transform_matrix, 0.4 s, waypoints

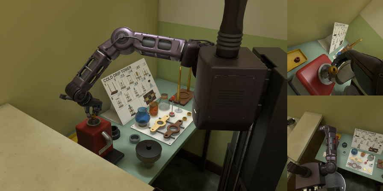R 530 -212 249, 0 0 -100, -33 -94 0, 23, tips 12 21 104, 20 56 105, 4 56 105, -9 36 47, -18 35 42. Base. Camera 245 653 860, 6 -86 -50, -100 -6 0
matrix: 0.943 -0.333 0.001 0.530 -0.333 -0.943 -0.002 -0.212 0.002 0.002 -1.000 0.249; gripper: 0.023; thumb: 0.012 0.021 0.104; index: 0.020 0.056 0.105; middle: 0.004 0.056 0.105; ring: -0.009 0.036 0.047; little: -0.018 0.035 0.042
base: 0.000 0.000 0.000

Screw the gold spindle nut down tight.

matrix: 0.933 0.361 -0.002 0.530 0.361 -0.933 -0.002 -0.212 -0.002 0.001 -1.000 0.249; gripper: 0.029; thumb: 0.012 0.017 0.104; index: 0.020 0.060 0.105; middle: 0.004 0.060 0.105; ring: -0.009 0.036 0.049; little: -0.018 0.035 0.043
